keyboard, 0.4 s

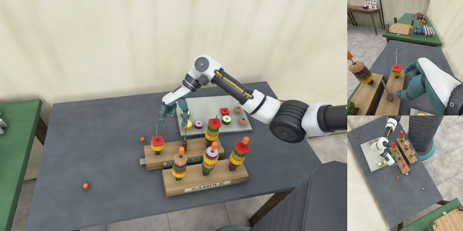R 20 624 494, 2 86 -51, -100 0 -5, 37, tips 15 10 125, 15 80 125, 6 44 74, -10 40 66, -21 39 60. Base. Camera 791, 3 76 65, 100 -4 0

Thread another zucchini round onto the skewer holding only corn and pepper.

> d79 f13 w48 e12 x5 thumb 0 1 0 index 0 0 -1 middle 0 0 1 ring 0 -1 2 little 0 1 0
